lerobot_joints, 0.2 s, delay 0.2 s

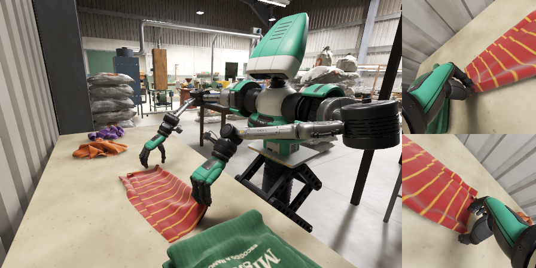R joints 95 66 -101 109 56 -49 49, 549 -244 860, 1 0 -100, 99 15 1, 70, tips 15 4 124, 21 89 125, 4 89 125, -13 90 122, -28 92 108. L joints 108 50 -111 120 50 -72 90, 506 143 892, 0 0 -100, -99 -16 0, 0, tips 15 -39 125, 21 -52 126, 6 -52 126, -13 -47 122, -27 -49 109. Torso joints 227. Base. Camera 771 614 1268, -46 -84 -29, -88 48 1
{"right_j1.pos": 94.9, "right_j2.pos": 65.9, "right_j3.pos": -100.8, "right_j4.pos": 109.3, "right_j5.pos": 56.1, "right_j6.pos": -49.0, "right_j7.pos": 48.7, "right_grip.pos": 73, "right_thumb_x.pos": 15.2, "right_thumb_y.pos": 4.1, "right_thumb_z.pos": 124.3, "right_index_x.pos": 21.3, "right_index_y.pos": 89.5, "right_index_z.pos": 125.1, "right_middle_x.pos": 4.2, "right_middle_y.pos": 89.2, "right_middle_z.pos": 125.3, "right_ring_x.pos": -12.8, "right_ring_y.pos": 89.7, "right_ring_z.pos": 121.7, "right_little_x.pos": -27.8, "right_little_y.pos": 91.8, "right_little_z.pos": 108.3, "left_j1.pos": 108.4, "left_j2.pos": 49.9, "left_j3.pos": -110.9, "left_j4.pos": 120.2, "left_j5.pos": 50.3, "left_j6.pos": -71.6, "left_j7.pos": 89.9, "left_grip.pos": 0, "left_thumb_x.pos": 14.9, "left_thumb_y.pos": -38.7, "left_thumb_z.pos": 125.0, "left_index_x.pos": 20.9, "left_index_y.pos": -52.2, "left_index_z.pos": 126.2, "left_middle_x.pos": 6.4, "left_middle_y.pos": -52.3, "left_middle_z.pos": 126.2, "left_ring_x.pos": -12.7, "left_ring_y.pos": -47.3, "left_ring_z.pos": 121.9, "left_little_x.pos": -27.2, "left_little_y.pos": -49.3, "left_little_z.pos": 108.7, "t1.pos": 226.7, "forward.pos": 0.0, "left.pos": 0.0, "turn_left.pos": 0.0}

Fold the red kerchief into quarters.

{"right_j1.pos": 93.5, "right_j2.pos": 65.0, "right_j3.pos": -101.1, "right_j4.pos": 108.9, "right_j5.pos": 54.0, "right_j6.pos": -48.2, "right_j7.pos": 50.4, "right_grip.pos": 73, "right_thumb_x.pos": 15.2, "right_thumb_y.pos": 3.6, "right_thumb_z.pos": 124.0, "right_index_x.pos": 21.3, "right_index_y.pos": 89.7, "right_index_z.pos": 125.1, "right_middle_x.pos": 3.8, "right_middle_y.pos": 89.7, "right_middle_z.pos": 125.3, "right_ring_x.pos": -12.8, "right_ring_y.pos": 89.7, "right_ring_z.pos": 121.6, "right_little_x.pos": -27.8, "right_little_y.pos": 91.2, "right_little_z.pos": 108.2, "left_j1.pos": 108.4, "left_j2.pos": 50.0, "left_j3.pos": -110.9, "left_j4.pos": 120.2, "left_j5.pos": 50.3, "left_j6.pos": -71.5, "left_j7.pos": 89.9, "left_grip.pos": 0, "left_thumb_x.pos": 20.7, "left_thumb_y.pos": -79.5, "left_thumb_z.pos": 102.7, "left_index_x.pos": 18.9, "left_index_y.pos": -28.0, "left_index_z.pos": 114.1, "left_middle_x.pos": 5.1, "left_middle_y.pos": -39.3, "left_middle_z.pos": 119.5, "left_ring_x.pos": -12.7, "left_ring_y.pos": -47.2, "left_ring_z.pos": 121.9, "left_little_x.pos": -27.1, "left_little_y.pos": -49.3, "left_little_z.pos": 108.7, "t1.pos": 226.7, "forward.pos": 0.0, "left.pos": 0.1, "turn_left.pos": 0.0}
